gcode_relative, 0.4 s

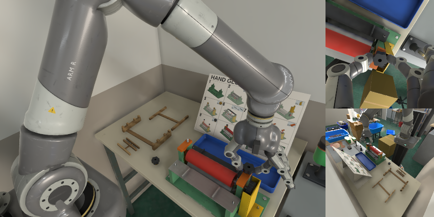R 452 -311 1027, 0 0 -100, 25 -97 0, 28, tips 0 -26 175, 30 102 173, 0 25 178, -30 106 171. Base. Camera 16 -368 1518, 64 54 -55, 59 -80 -10

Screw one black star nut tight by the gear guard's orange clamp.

G91 G1 X-0.8 Y0.4 Z0.0 A0.0 B-0.1 C-46.4 S12.9
M100 (index) 0.0 -3.3 0.9
M100 (ring) 0.0 -7.9 3.6
